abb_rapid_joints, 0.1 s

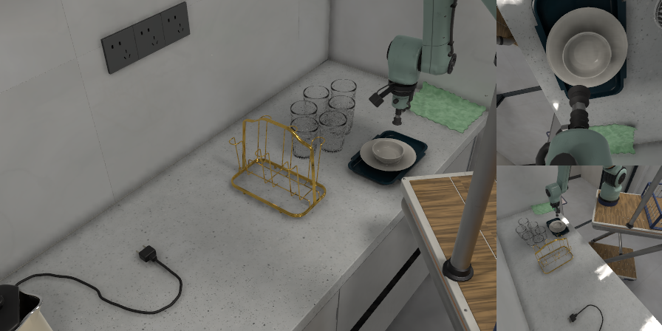R joints -50 42 -30 133 -114 -21 8, 649 153 132, 0 0 -100, 71 71 0, 40. Camera -520 588 955, 78 -3 -62, -7 -100 -5
MoveAbsJ [-50.1,41.5,-29.5,133.3,-114.2,-21.0,8.0], vmax, fine, tool0;
g_MoveTo 40.0;

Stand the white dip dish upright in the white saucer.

MoveAbsJ [-50.8,41.2,-30.5,133.3,-115.2,-21.7,8.8], vmax, fine, tool0;
